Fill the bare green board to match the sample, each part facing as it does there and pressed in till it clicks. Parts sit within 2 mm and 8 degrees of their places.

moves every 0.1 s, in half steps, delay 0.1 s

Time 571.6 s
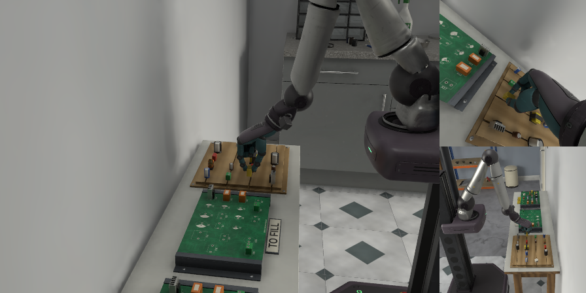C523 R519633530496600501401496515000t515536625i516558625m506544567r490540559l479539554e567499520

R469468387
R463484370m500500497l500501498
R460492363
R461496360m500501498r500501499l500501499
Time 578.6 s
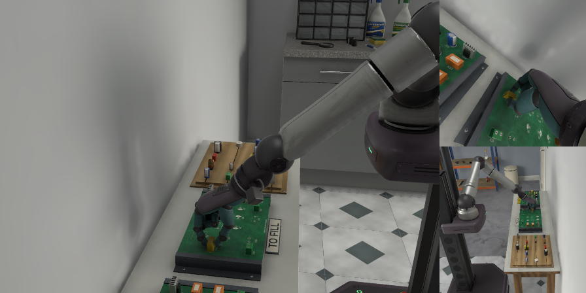C523 R495638448496600501401495516005t515535623i516563626m507545562r490543556l478542551e591529440

R501496502t500497501i500499500m500499505r500498504l500499502
R502484504i500499500m500499504r500499504l501498505
R501472508500496500500t501497501m500499507r500498507l500499504
R506464528500486500500m500500504
R508462553500474500500t500494500i499505500r500501503l500500502
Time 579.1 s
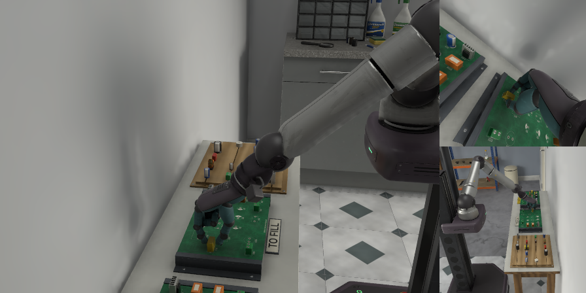C523 R495636449496600501401496515006t515532624i516563626m507543567r490541561l478540555e591527441

R510470574500466500500t500493500i500506500m500500502r500500502
R510478578500460500500i500505500m500500502r500500502l501500502
R510484578500458500500m500500502
R509488577498456501500m500500502r500500501l500500501
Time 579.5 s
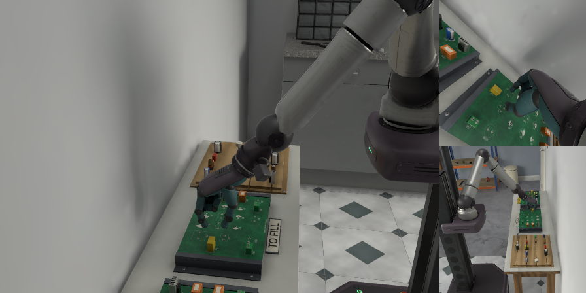C523 R496632457496600501400496502015t515526624i515568626m507543571r490541564l478540557e578510462

R510490578498456501500m500500502l500500501e423460695
R509492581498456501500m500500502e439476692
R510494583498456501500e453490693
R511496585497454499500l501499501e466502698
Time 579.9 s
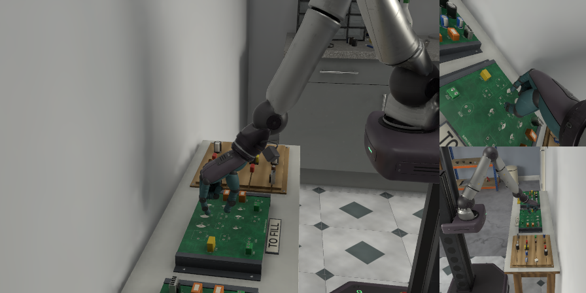C523 R498631470496600501402497478017t515525624i516569626m507543573r490541565l478540559e565502493

R511496587497454499500
R512498588497456499500
R512498588497456499500
R510498589498456501500
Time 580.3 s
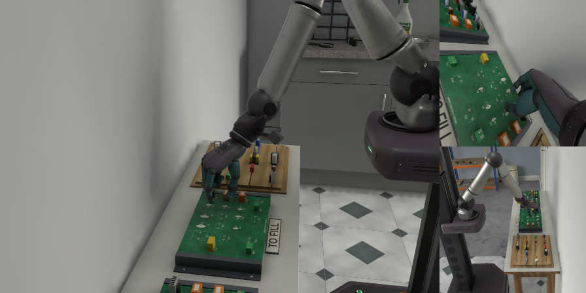C523 R499631482497600499411497454017t515524624i516569626m507543574r490541566l479539560e561503524

R509496592498454501500
R509496596498454501500
R507494602498452501500
R506492604498452501500
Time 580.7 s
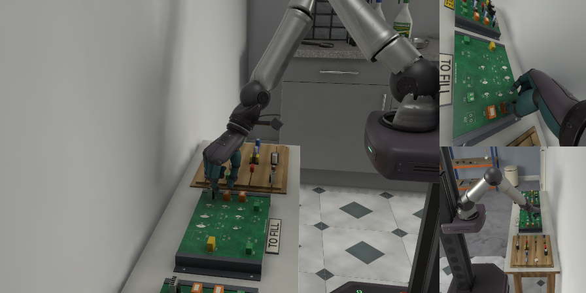C523 R502631498498600498428498431017t515524624i516569626m507543574r490541566l479539560e566516561

R508492603499450503500
R511494602498450501500
R513498599498448501500
R514504597497448499500
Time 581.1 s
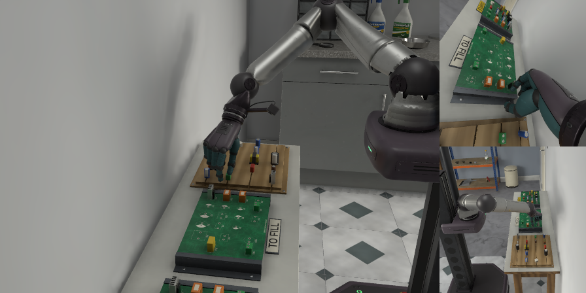C523 R503630514498600498449497414017t515524624i516569626m507543574r490541566l479539560e579541587

R511512591500452500500
R511518580500458500500
R510524559500468500500
R507526536500478500500
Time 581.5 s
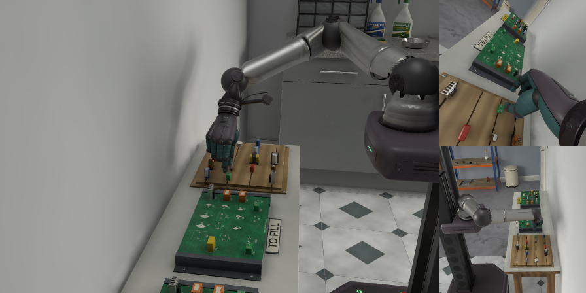C523 R504631528499600497471496404017t515524624i516569626m507543574r490541566l479539560e585555593

R505522517
hold
R503506501
hold
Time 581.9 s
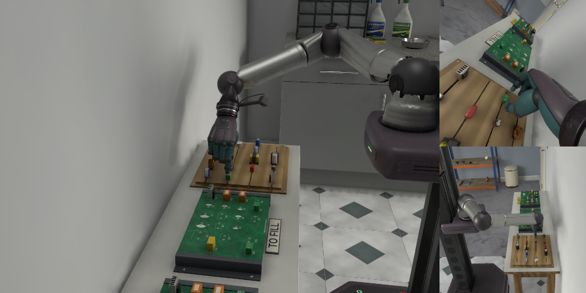C523 R505635534499600496483496402017t515524624i516569626m507543574r490541566l479539560e585559594

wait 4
R501498497
hold
hold
hold
R501508497
R501516497500498500500
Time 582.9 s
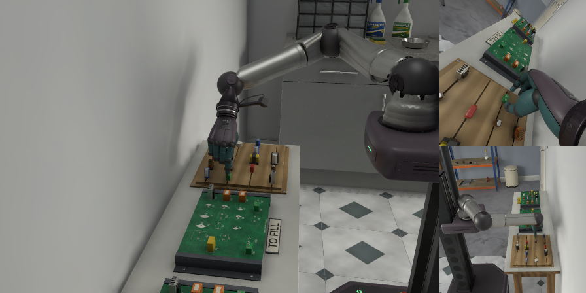C523 R505636534499600496483496402017t515524624i516569626m507543574r490541566l479539560e585559594

R501522497
R502524499t500505500i500494500
R502520499
R502514499t500505500i500494500
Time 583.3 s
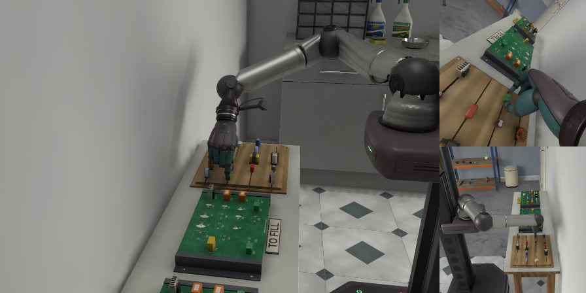C523 R505639534499600496484496401015t515526624i516568626m507543574r490541566l479539560e584561594

R500508500t500504500i500493500
Rt500504500i501493500
Rt500503499i500495498
Rt501509497i502491496m500500498r500500498l500500498
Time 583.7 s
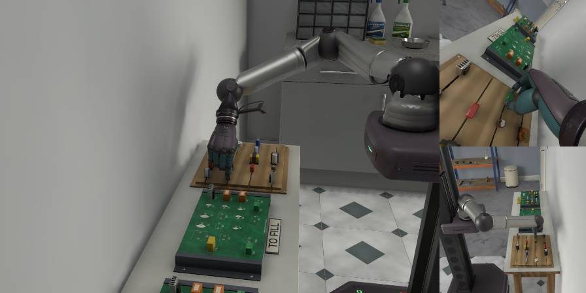C523 R505641534499600496484496401008t515530625i515561627m507543574r490541566l479539560e584562594

Rt501516495i502486494m500500497r500500497
Rt501517495i502486495m500500497l501500497
R502492499i502485495m500500497r500500497
R502480499t502516495m500500497r500500497l501501497e503498501
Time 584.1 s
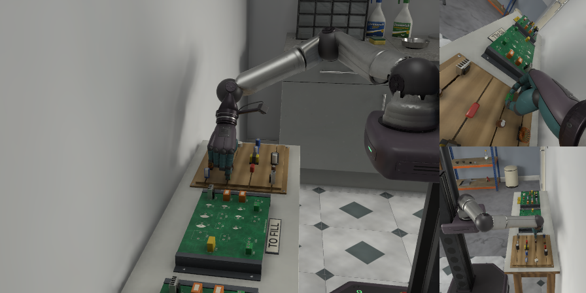C523 R505641534499600496484496401006t515530624i516560625m507544571r490541563l479539557e584562594

R503464497500506500500m500500497
R505450491500518500500m500500497r500500497l500500498
R509448485500536500500m500500497l500500498
R514460477500552500500
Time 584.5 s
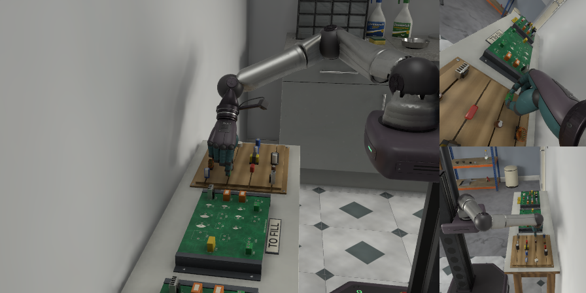C523 R505637534499600496481496402006t515531624i515560625m507544568r490540560l479540554e585559594

R517474473500566500500m500500497r500501498l500501498
R518486471500572500500
R517490469500574500500
R519494468500576500500m500501498r500501499l500501499
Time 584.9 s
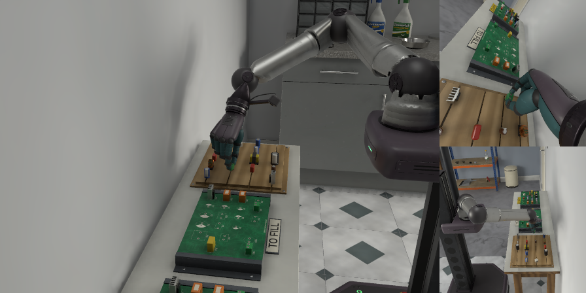C523 R507631530498600497450497413006t515531624i515561625m507544564r490541557l478540552e591546593

R520496465498576501500
R520498465498576501500
R518496466499576503500r499501499
R513492470499576503500e420356275
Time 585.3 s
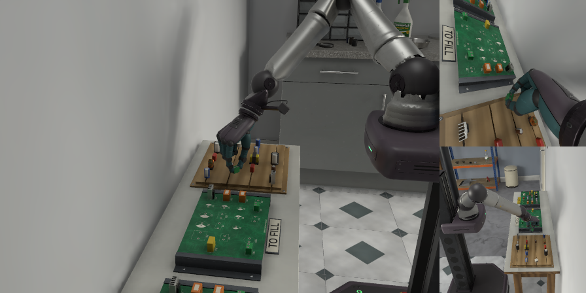C523 R510632524499600498420498441007t515531624i515561625m507545562r490542557l478541551e585520578

R511488476502576504500e436396282
R511488480503578503500e452430299
R513490479503578503500
R514494477503578503500
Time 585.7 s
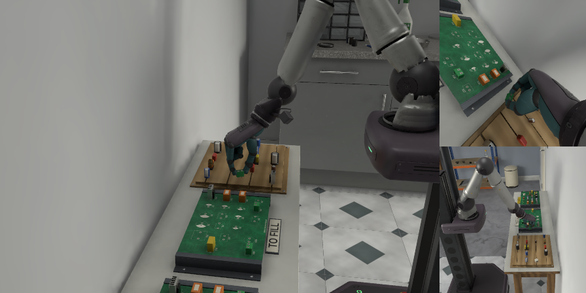C523 R512631519498600498402497479007t515531624i515561625m507545562r490543556l478541551e573500544

R515496474503576503500
R517498473504576500500
R518500471504576498500
R519500468502576499500e507504366
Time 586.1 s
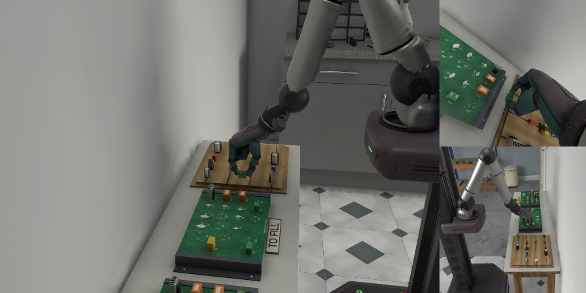C523 R514630515496600501402496522007t515531624i515561625m507545562r490543556l478541551e570496517

R518500466502576499500e506508399
R518502466500574500500
R521504467499574498500
R521506467498576496500
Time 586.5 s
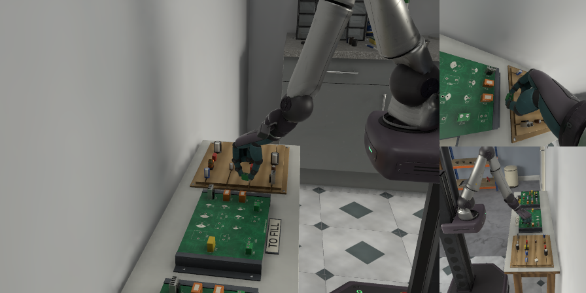C523 R516630511496600503420495560007t515531624i515561625m507545562r490543556l478541551e571496499

R521504469498576496500
R521504469498576496500
R523504468499576498500
R521504467499576498500
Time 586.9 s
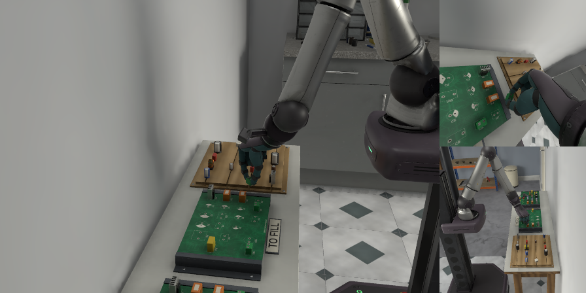C523 R519630506498600504451496587007t515531624i515561625m507545562r490543556l478541551e569499494

R520504470499576498500
R518506471499572498500
R516508476499564498500
R514508481499552498500
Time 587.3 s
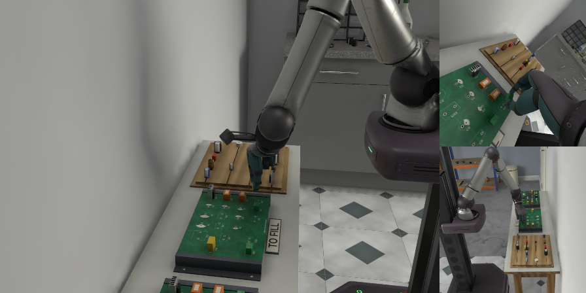C523 R521631501500600504491496600007t515531624i515561625m507545562r490543556l478541551e564503492

R510510487499536498500
R506514493
R504514498
R503514501
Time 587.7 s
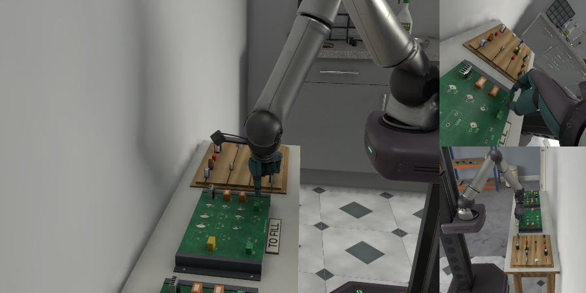C523 R523633498502600504514496599007t515531624i515561625m507545562r490543556l478541551e560507492

R501510502
R501508502
hold
hold
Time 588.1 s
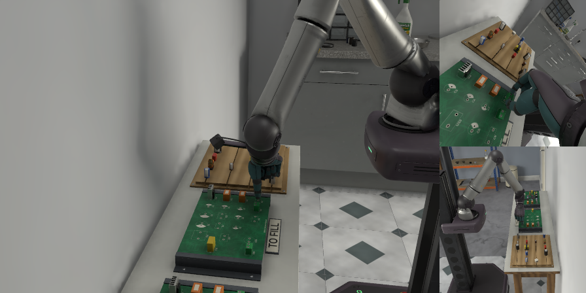C523 R523635498502600503516496599007t515531624i515561625m507545562r490543556l478541551e558508491

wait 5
R503498503
hold
hold
hold
R501502502501500502500
R500506500501502502500
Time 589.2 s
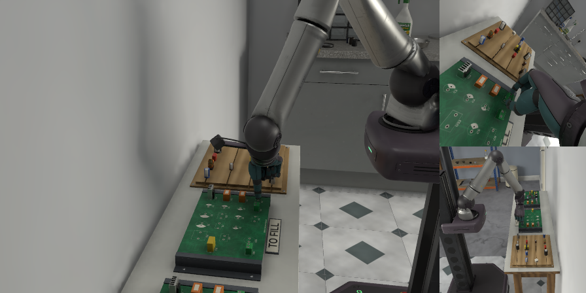C523 R523635498502600503516496599007t515531624i515561625m507545562r490543556l478541551e558508491

R502510499
R503510501
R503510501
R503510501e498506490
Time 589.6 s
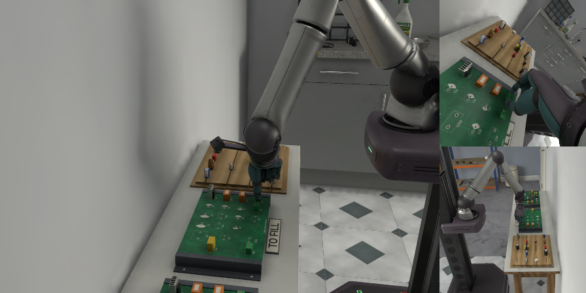C523 R523637498501600504516496599007t515531624i515561625m507545562r490543556l478541551e557509490

R501508502
R503506501
hold
hold
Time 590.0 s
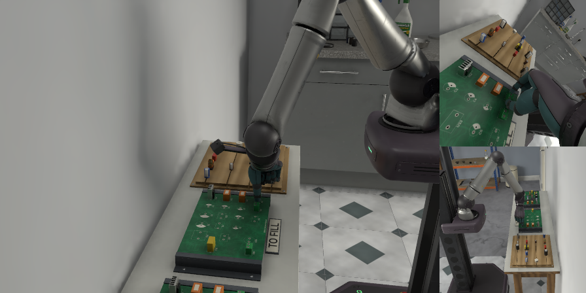C523 R523638498501600504516496599007t515531624i515561625m507545562r490543556l478541551e557510489

Rt501511497i502488497
Rt500504499i500496499
Rt500499500i500501500
Rt500497500i500503500
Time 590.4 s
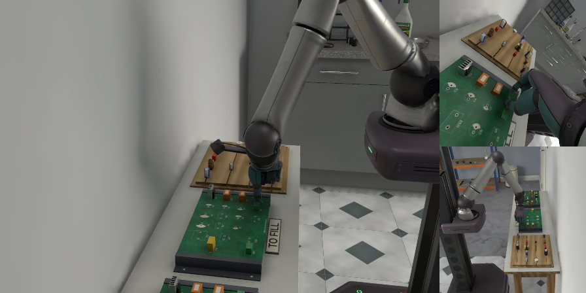C523 R523638498501600504516496599007t515531624i515561626m507545562r490543556l478541551e557510489

Rt500497500
hold
Rt501500500i500502500m500500502r500499502l500499501
R501498502t500501500m500497504r501497503l501497503
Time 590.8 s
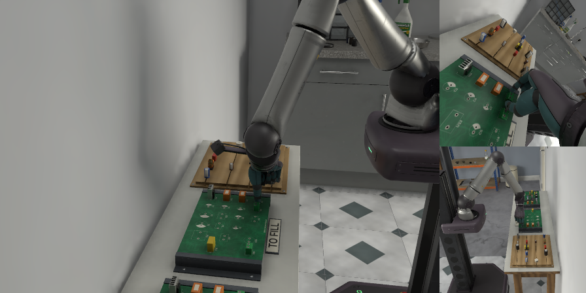C523 R523638498501600504517496599012t515528624i515564626m507545562r490543556l478541551e557511489

R501496502m499500505r500498506l501498505
R502486504t499500500m499500504r500499504
R501474508498496501500m500500507r500500503l500500502
R499466533498484501500t500499500r500500502l500501503
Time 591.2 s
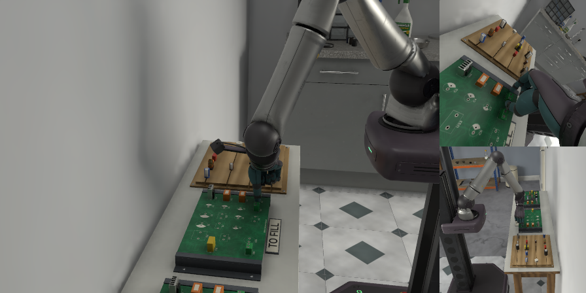C523 R523637498501600504516496599012t515528624i515566626m506544568r490540562l479539556e557510489

R495466559500472500500t500495500i499504499m500500505r500500502
R494474586501462502500r500500502l501500502
R493484599501454502500i500504500r500500502
R493492605500450500500r500500502l500500501
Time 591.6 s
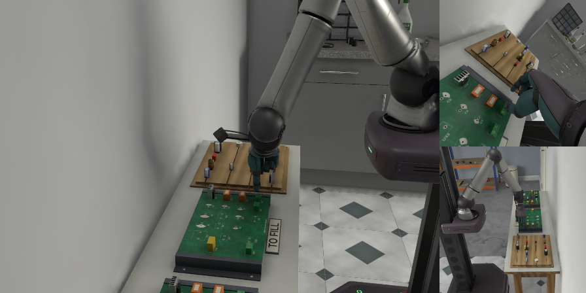C523 R522633507500600504501496600017t515524624i515569625m506543574r490540564l479539559e561505494

R494494607500450500500l500500501e522476530
R494496607500450500500
R495498609500450500500
R495498609500448500500
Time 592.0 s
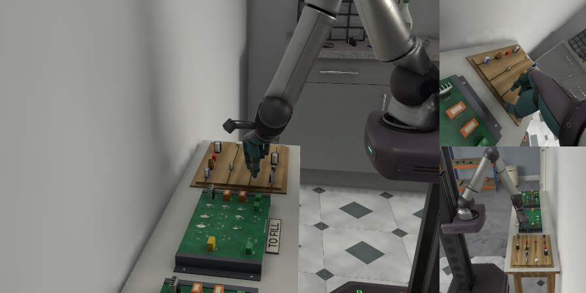C523 R520632525499600504473496596019t515523624i515571626m506543574r490540566l479539560e565501500

R495498609500448500500
R497500608500448500500
R497500608500450500500e497496580
R497500608500450500500
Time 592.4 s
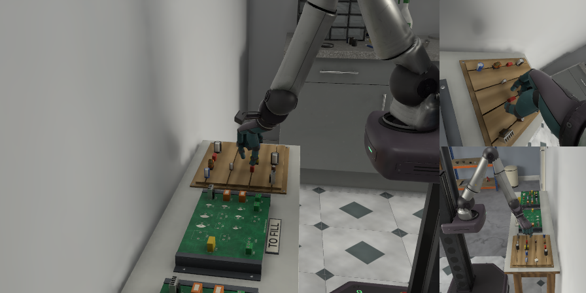C523 R519632542498600503447496585019t515523624i515571626m506543574r490540566l479539560e566499505

R497500608500450500500
R494498607500448500500
R492498608498448501500
R492498608499446503500
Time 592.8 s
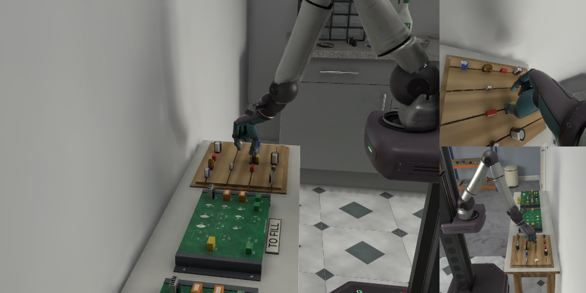C523 R518632559498600502426497567019t515523624i515571626m506543574r490540566l479539560e567499524

R493498610499448503500
R493498610501448502500
R493498610501448502500
R492502606501450502500
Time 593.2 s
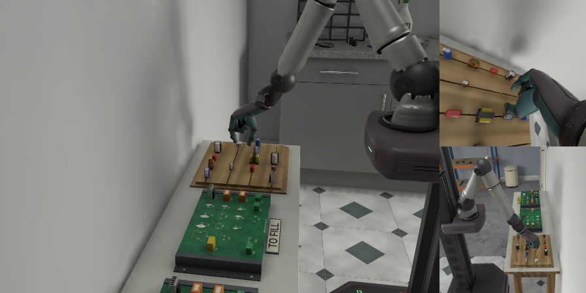C523 R516633576498600501410498543019t515523624i515571626m506543574r490540566l479539560e577501551

R494506601502456504500
R495512579502466504500
R498514555502478504500
R499514529501488502500
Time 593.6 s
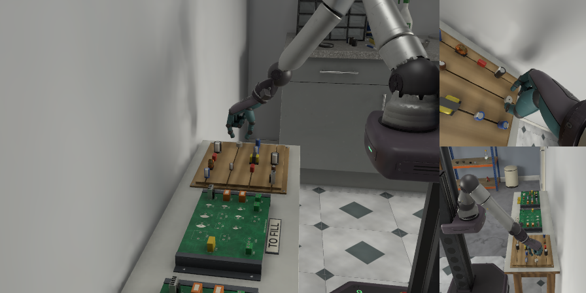C523 R515634590497600500403497523019t515523624i515571626m506543574r490540566l479539560e596512576

R501510513
hold
hold
hold
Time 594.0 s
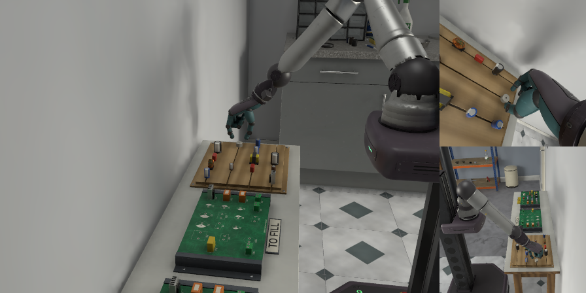C523 R515636594497600500402497518019t515523624i515571626m506543574r490540566l479539560e600518582

hold
hold
hold
R500498496
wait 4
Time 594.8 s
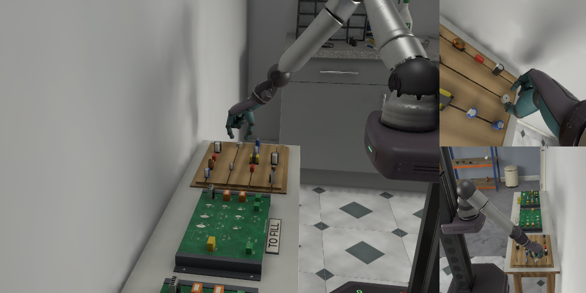C523 R515636593497600501402497518019t515523624i515571626m506543574r490540566l479539560e600518581

R501506497
R501514497
R501520497
R502522499t501504500i500495500
R502520499
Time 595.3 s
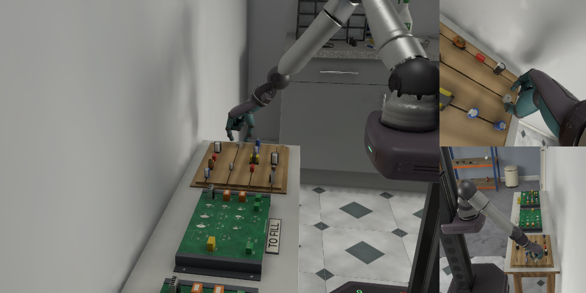C523 R514638593497600500402497518018t515524624i515570626m506543574r490540566l479539560e599519582

R502514499t500504500i499494500
R502508499t500503500i500494500
Rt500503501i501494500
Rt500503501i501494500
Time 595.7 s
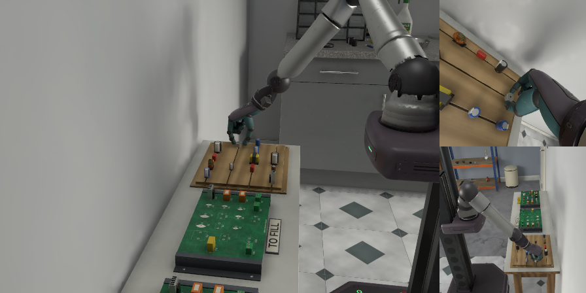C523 R515641593497600500402497518010t515528624i515563626m506543574r490540566l479539560e598521583

Rt500503499i500495498
Rt501509497i501490497m500500497r500501498l500500498
Rt501515495i502485495r500500497l501500497
R502492499t501515495i502485495m500500497r500500497
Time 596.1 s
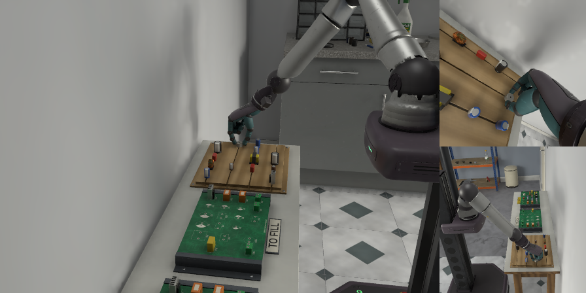C523 R515641593497600501402497518008t515529624i515561626m506544573r490540565l478539558e598521583

R502478499t501516495i503483494m500500497r500500497l501501497
R502458490m500500497r500500497
R502436475t501513496i502486495m500500497r500500497l500500498
R502432445t501509498i501491497m500500497r500500497l500500498
